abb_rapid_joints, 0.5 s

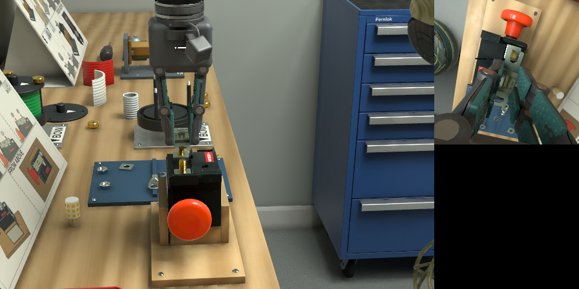R joints 150 -10 12 88 3 -60 -52, 780 -17 174, 0 1 -100, 91 -41 0, 20. Torso joints 523. Camera 1192 810 525, -46 -81 -38, -87 49 0
MoveAbsJ [149.8,-10.0,11.8,88.5,3.4,-59.7,-52.0], vmax, fine, tool0;
g_MoveTo 19.6;
Set_torso [523.0];

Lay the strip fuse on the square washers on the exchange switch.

MoveAbsJ [148.7,-10.2,11.8,89.4,3.3,-57.7,-51.9], vmax, fine, tool0;
g_MoveTo 0.0;
